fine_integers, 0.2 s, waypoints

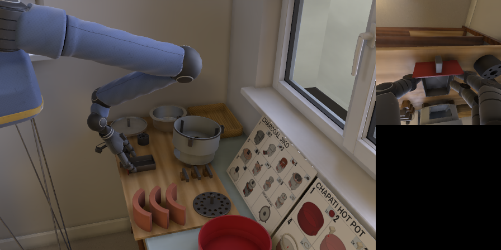R 511 -25 809, 48 -3 -87, 31 94 14, 68, tips 0 -48 176, 15 46 178, -15 39 179. Camera -96 -1410 1847, 47 73 -50, 84 -54 1
51100,-2459,80925,4594,25968,829,6834,0,-4849,17595,1517,4565,17775,-1517,3904,17862

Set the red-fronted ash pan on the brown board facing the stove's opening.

51045,-2426,80892,4580,25980,775,5457,0,-4552,17595,1517,4419,17777,-1517,3605,17812
